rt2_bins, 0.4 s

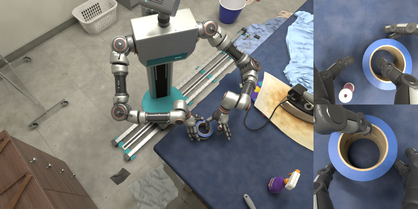R 534 96 810, 34 46 -82, 85 -52 6, 110, tips 0 -67 145, 23 79 145, 0 60 147, -23 79 145. L 584 167 852, 38 -39 -84, -69 -72 2, 41, tips 0 30 145, 23 -102 130, 0 -29 147, -23 -103 129. Base. Camera 934 -221 2006, -47 8 -88, 23 97 -4

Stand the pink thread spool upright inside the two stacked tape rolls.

0 99 80 160 129 136 107 0 128 126 128 128 142 119 128 133 128 128 142 119 116 157 141 160 148 142 165 128 128 128 128 128 128 128 128 128 128 128 128 128 128 128
